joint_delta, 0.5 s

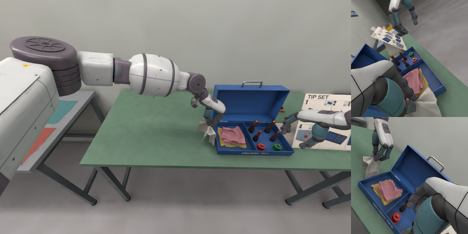R joints 70 102 -59 125 -97 39 -169, 530 -485 214, 0 -1 -100, 95 31 0, 55, tips 21 20 153, 30 96 155, 6 96 154. L joints 117 16 -110 89 113 -37 -31, 675 -189 144, 1 -1 -100, 2 100 -1, 0, tips 21 -46 154, 31 -62 155, 6 -60 154. Torso joints 480. Base. Head 0 44. Camera 198 0 646, 72 0 -69, 0 -100 0

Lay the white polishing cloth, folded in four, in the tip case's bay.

R500501500500501499500499t500500500i500500500m500501500 L497452494465501512514501t503473490i498516493m501508496 B500500500
